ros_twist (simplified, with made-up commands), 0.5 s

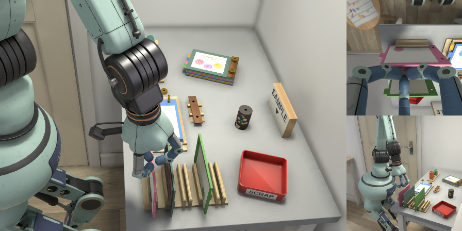R 268 -207 937, 14 1 -99, 51 86 8, 9, tips 0 -12 132, 11 7 132, -11 6 133. Base. Camera 199 -667 1558, 15 68 -72, 99 -14 7

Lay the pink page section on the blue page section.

twist: {linear: {x: 0.000, y: 0.000, z: 0.000}, angular: {x: 0.00, y: 0.00, z: 0.00}}
gripper: {position: 0.007}
thumb: {thumb_x: 0.000, thumb_y: 0.000, thumb_z: 0.000}
index: {index_x: 0.000, index_y: 0.000, index_z: 0.000}
middle: {middle_x: 0.005, middle_y: -0.004, middle_z: 0.010}
cmd_vel: {linear: {x: 0.000, y: 0.000}, angular: {z: 0.000}}
